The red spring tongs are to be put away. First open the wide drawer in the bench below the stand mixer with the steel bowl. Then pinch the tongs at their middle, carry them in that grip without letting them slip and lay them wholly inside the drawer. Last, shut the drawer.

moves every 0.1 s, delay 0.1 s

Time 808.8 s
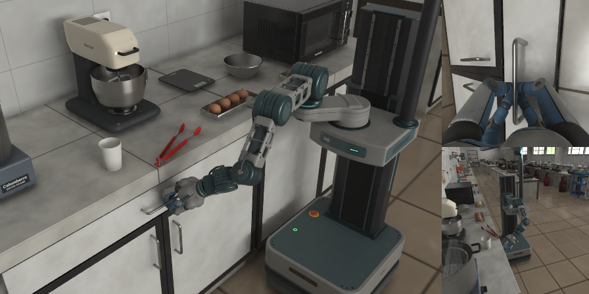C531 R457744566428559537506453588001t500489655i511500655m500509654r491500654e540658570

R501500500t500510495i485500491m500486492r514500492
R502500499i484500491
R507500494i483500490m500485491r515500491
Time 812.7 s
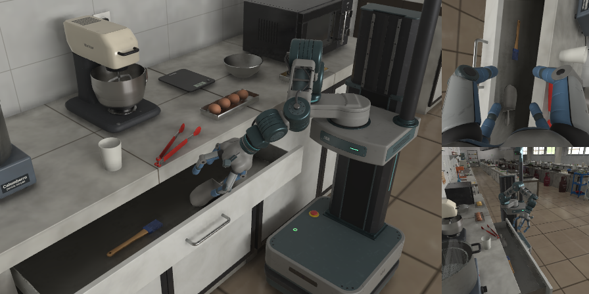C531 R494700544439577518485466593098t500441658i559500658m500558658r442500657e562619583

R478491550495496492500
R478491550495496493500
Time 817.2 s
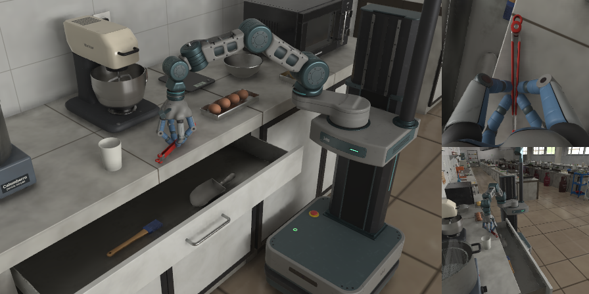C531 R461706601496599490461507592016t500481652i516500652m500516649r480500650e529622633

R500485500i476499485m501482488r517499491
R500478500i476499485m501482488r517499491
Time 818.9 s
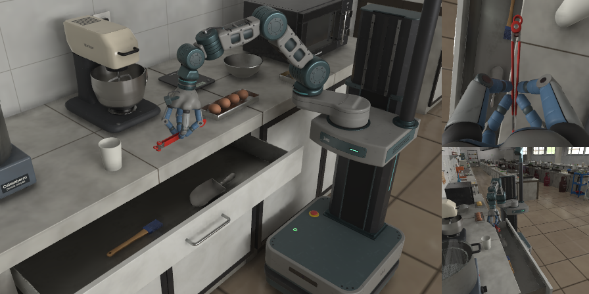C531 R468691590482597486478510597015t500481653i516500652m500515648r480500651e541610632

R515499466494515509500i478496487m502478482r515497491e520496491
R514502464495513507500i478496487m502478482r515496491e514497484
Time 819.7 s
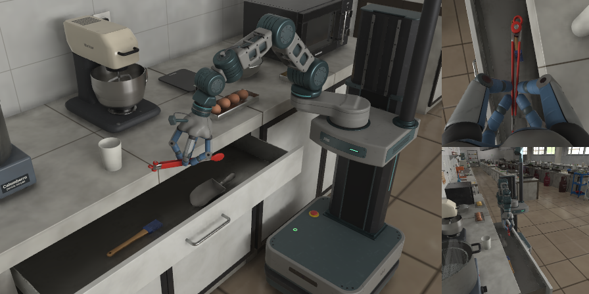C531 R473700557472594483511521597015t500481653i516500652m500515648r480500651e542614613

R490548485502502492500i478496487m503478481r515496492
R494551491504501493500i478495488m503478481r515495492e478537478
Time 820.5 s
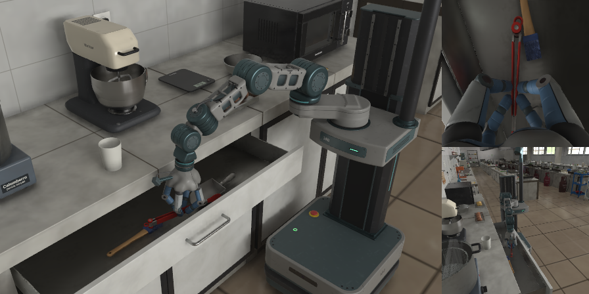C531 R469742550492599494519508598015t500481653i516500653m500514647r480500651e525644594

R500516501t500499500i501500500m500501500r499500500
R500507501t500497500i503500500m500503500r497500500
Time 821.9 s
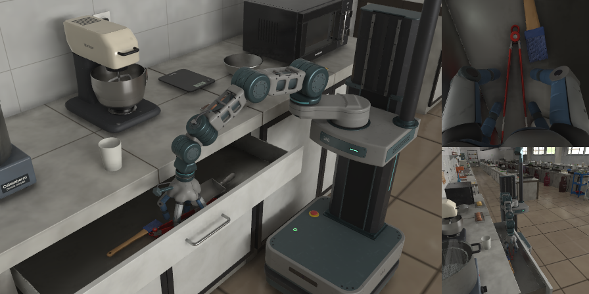C531 R469748550491599495519507598086t500448657i552500657m500553658r447500657e524648592

R500454500501500501500t500506500i494500500m500494500r506500500
R501449500503500505500t500512500i488500500m500488500r512500500
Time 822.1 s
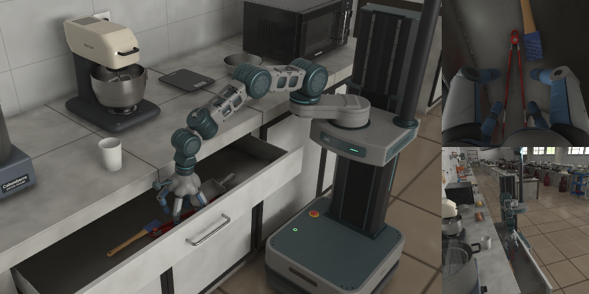C531 R469741550491599494519507598085t500448657i552500657m500552658r448500657e525644593

R503448500506500509500t500512500i488500500m500488500r512500500
R511450498508499510500t500512500i488500500m500488500r512500500
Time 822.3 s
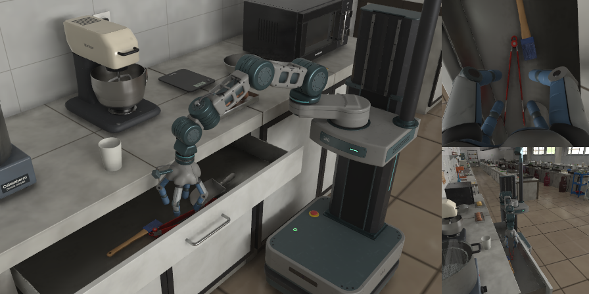C531 R469730550488599496518506598075t500454657i547500658m500547658r453500657e528637594

R521455497508499511500t500503499i495500499m500495499r504500499e533470495
R536469497508499511500t500512496i481500494m500481494r519500494
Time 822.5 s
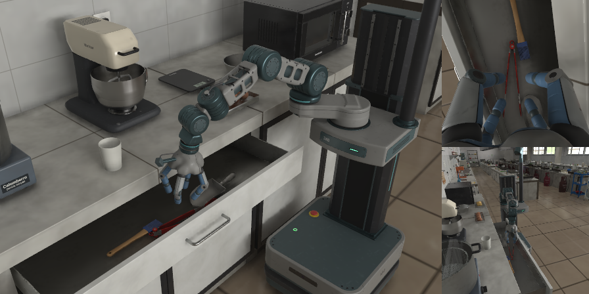C531 R470719550480598501518503598059t500462657i539500657m500540658r460500657e534629593

R548484498509500511500t500502499i497500499m500496499r503500499
R554494496509500511500t500511497i484500494m500483494r516500495
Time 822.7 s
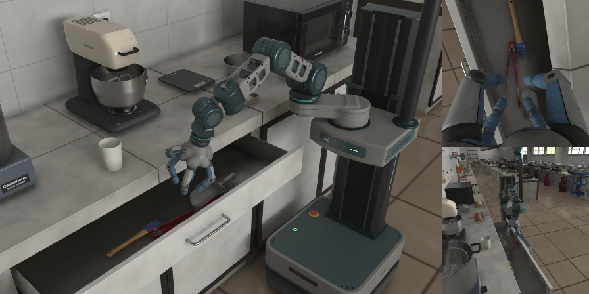C531 R477712550472596505517500599050t500465656i534500656m500534656r465500656e541623593

R555498496509499512500t500498503i505500503m500504503r496500503
R556500496509499512500t500504499i491500498m500491498r509500498
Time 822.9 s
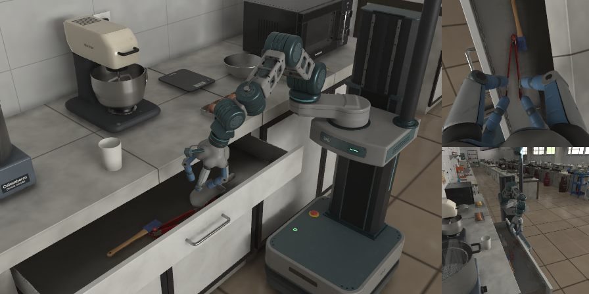C531 R488710549465593511517495598040t500469655i528500654m500528655r471500654e550619591

R556501496509500511500t500495503i508500504m500509504r493500504
R555506496509500511500t500496501m500507502
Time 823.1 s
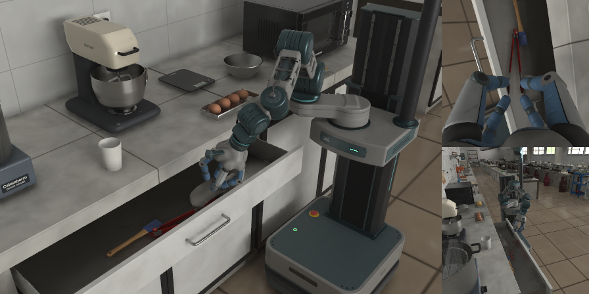C531 R500710549457589515517491598037t500470656i527500655m500526655r473500655e559617589

R551514497508500511500
R539529499508499511500r496500501
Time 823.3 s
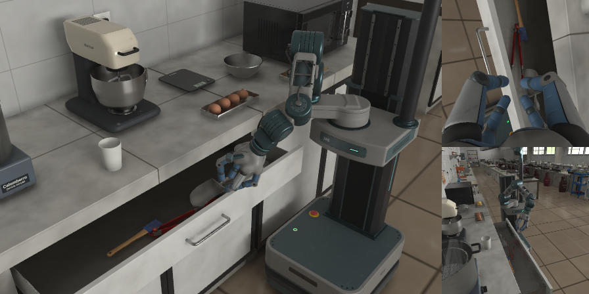C531 R511711548450584520517487598043t500468657i530500657m500530657r470500657e567616585

R525542501509499511500r498500500
R511549502508500511500
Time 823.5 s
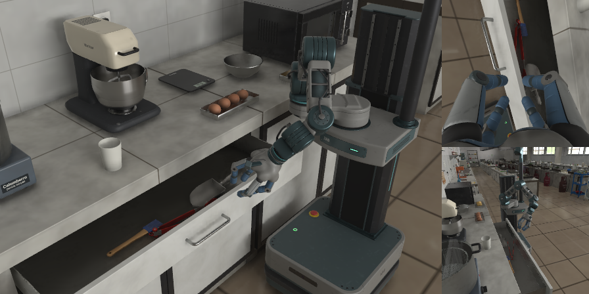C531 R520716548443578524518483597047t500466657i532500657m500533657r468500658e573620579

R503547501507500510500
R499538502505499508500
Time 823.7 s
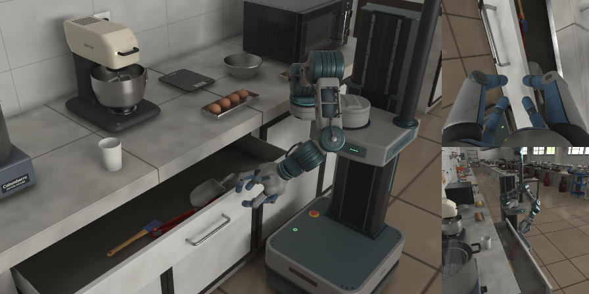C531 R522728549435570530520478595048t500466657i533500658m500533657r467500658e579634566

R499526501503499505500
R500513501
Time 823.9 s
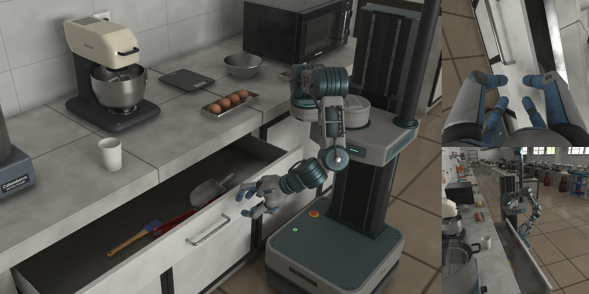C531 R522734549432566532521476595048t500466657i533500658m500533657r467500658e580637564

Re501508502
R500500500500500500500
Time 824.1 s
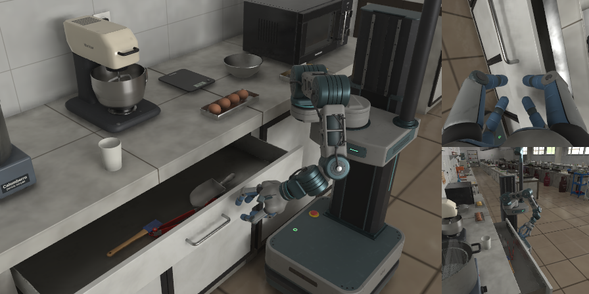C531 R522738549431564533521475595048t500466657i533500658m500533657r467500658e580641562

hold
hold
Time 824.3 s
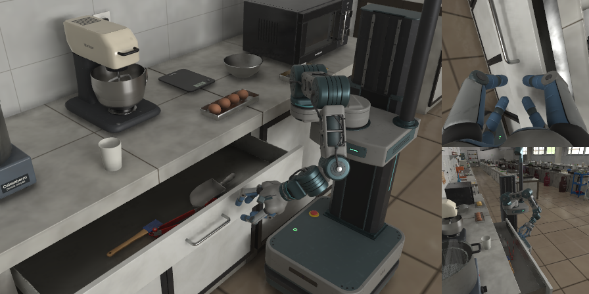C531 R522738549431564532521475595048t500466657i533500658m500533657r467500658e580641562

R494500506
R487500512
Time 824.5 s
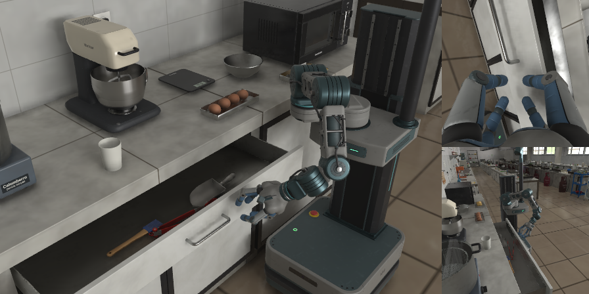C531 R522738549431564533521475594048t500466657i533500658m500533657r467500658e580641562

R479500519
R473499524
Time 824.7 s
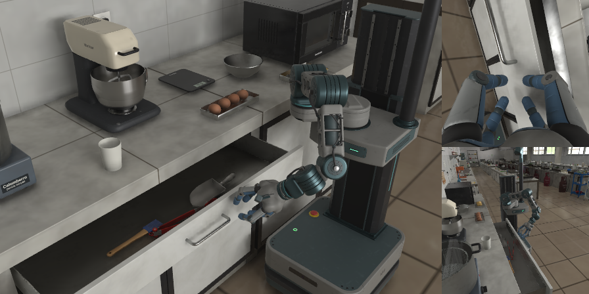C531 R519738551431564533521475594048t500466657i533500658m500533657r467500658e578641564

R465499533
R457501542i506500502m500505503e470498524
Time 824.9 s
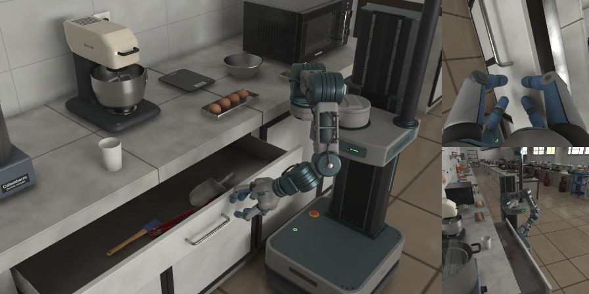C531 R514737555430564531520475595043t500466657i528500656m500528655r467500658e573639567

R454501546i508500502m500507503
R455501545i509500503m500508504
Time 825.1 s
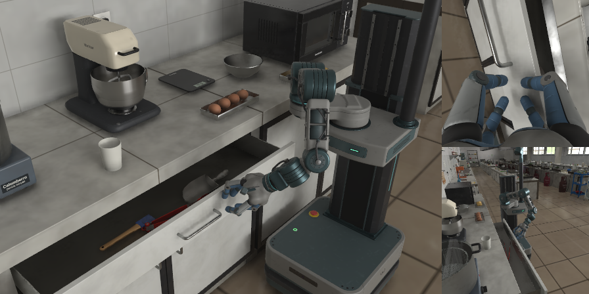C531 R507737561430564532520475595043t500466657i528500656m500528655r467500658e570639570

R455501545i510500503m500510504
R457501543i511500504m500511504
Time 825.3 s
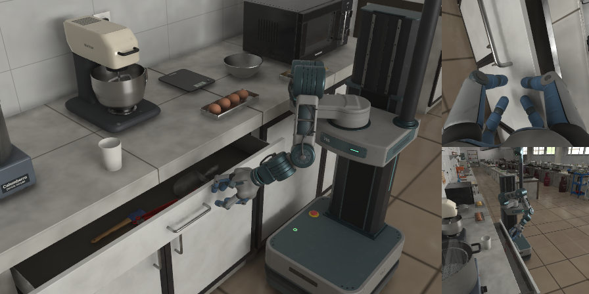C531 R499737569430564532520475595043t500466657i528500655m500528655r467500658e564638575

R461501539i512500504m500513504
R467501534i513500504m500514504
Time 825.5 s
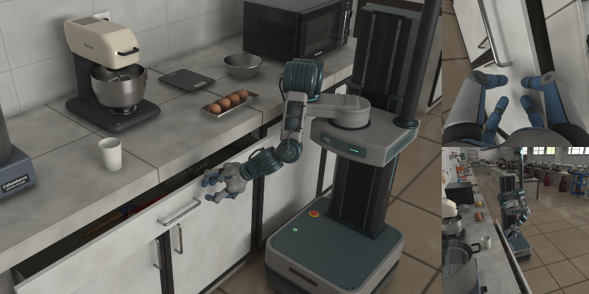C531 R490737577430564532520475595043t500466657i528500656m500528656r467500658e558637580

R473500528i514500504m500514504
R478500523i514500504m500515504
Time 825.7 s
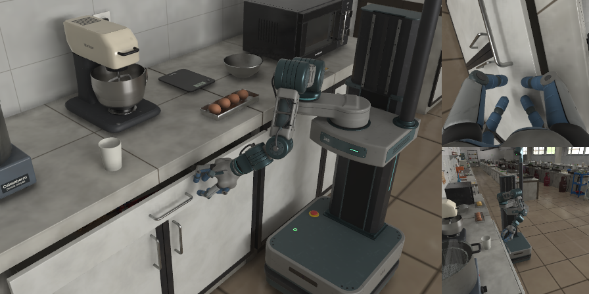C531 R484737583430564532520475595043t500466657i529500656m500528656r467500658e553637583

R481500519i515500504m500516504
R484500517m500516504
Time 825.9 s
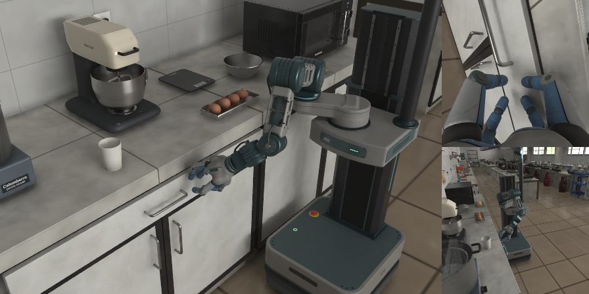C531 R480738586431565532520475595044t500466657i530500656m500529656r467500658e551637586

R489500513i516500504m500516504
Rm500517504
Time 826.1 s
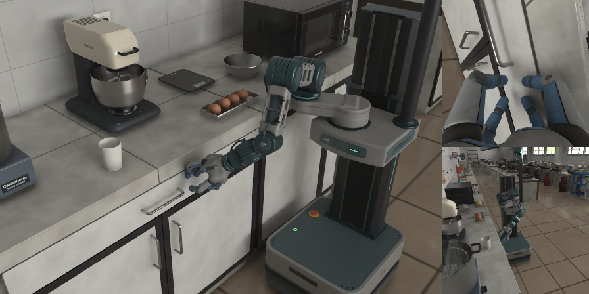C531 R478738588431565532520475595045t500466657i531500657m500530657r467500658e549637587

Ri516500504
R493500509i517500504m500518504
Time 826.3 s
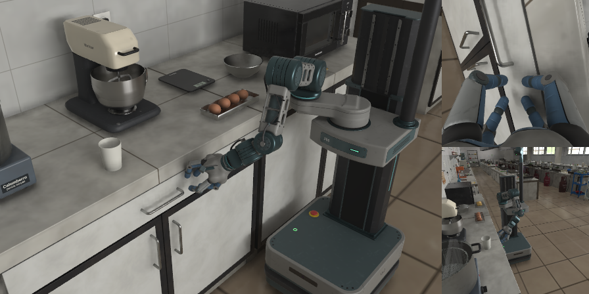C531 R478738588431565532520475595045t500466657i531500657m500530657r467500658e549637587

R493500510
Ri518500504m500519504
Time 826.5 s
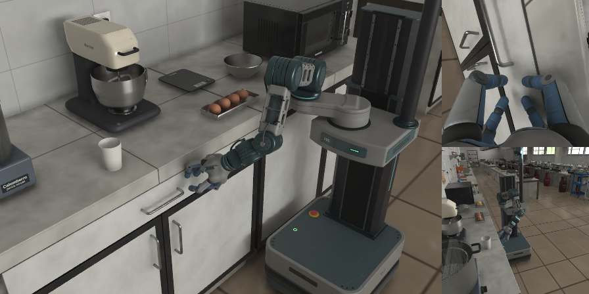C531 R478738588431565532520475595045t500466657i531500657m500530657r467500658e549637587

Ri519500504m500520504
R494500509t500494500i526500503m500527503r494500500
R500499504499501499500t500482500i541500500m500542500r482500500
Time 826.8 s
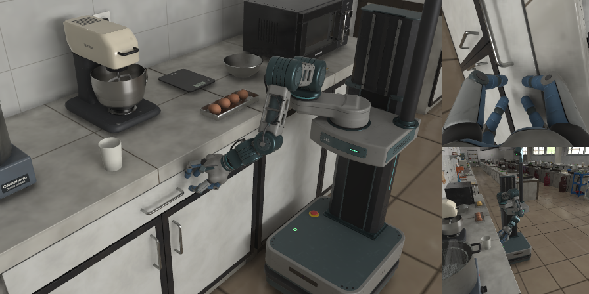C531 R478738588430565532520475595045t500466657i531500657m500530657r467500658e549637587

R508497496498501497500t500476501i553500497m500554497r476500500
R518492487497501496500t500482500i550500494m500551494
